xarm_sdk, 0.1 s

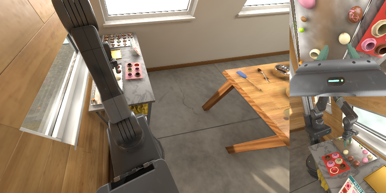R 607 -15 87, 0 0 -100, 16 -99 0, 62. Base. Camera -101 -26 692, 52 -21 -83, -37 -93 0
arm.set_servo_cartesian([606.6, -14.9, 87.0, 179.9, -0.1, 8.9])
arm.set_gripper_position(476)
base.move(0.0, 0.0, 0.0)

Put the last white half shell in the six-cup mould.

arm.set_servo_cartesian([576.9, 27.5, 86.4, 180.2, 0.0, 8.9])
base.move(-0.1, -0.1, 0.0)
